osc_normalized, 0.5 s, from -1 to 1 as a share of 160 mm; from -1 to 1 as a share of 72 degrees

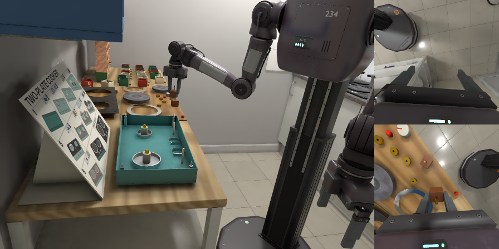R 214 -586 119, 0 0 -100, -44 90 0, 34. L 483 295 105, 0 0 -100, 71 71 0, 110. Base. Camera 1051 384 496, -64 -65 -40, -74 67 10

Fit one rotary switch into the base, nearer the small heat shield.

[0.536, 0.346, 0.006, 0.004, 0.001, 0.495, 0.63, 0.002, 0.000, -0.001, 0.000, 0.000, 0.000, -1.00, 0.000, 0.000, 0.000]
